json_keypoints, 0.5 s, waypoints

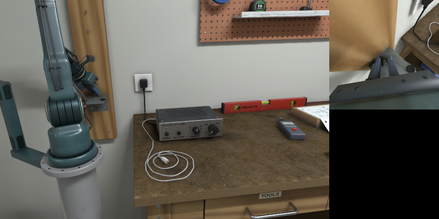R 332 222 1002, 64 5 -77, 7 -100 0, 19. Camera -396 -538 1271, 82 46 -34, 48 -88 -3
{"arm": {"points": [254.7, 216.0, 1094.0, 330.1, 241.1, 1001.9, 333.0, 202.0, 1002.0]}}

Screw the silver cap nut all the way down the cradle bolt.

{"arm": {"points": [272.0, 171.8, 1094.4, 319.1, 235.9, 1002.4, 344.0, 205.6, 1002.5]}}
